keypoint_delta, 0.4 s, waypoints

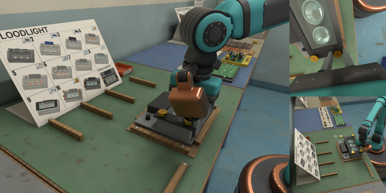R 126 293 437, 0 100 0, 85 0 -53, 32. Camera 388, 2 47 88, 100 -4 0

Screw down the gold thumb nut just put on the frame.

R500500500498500449501500552
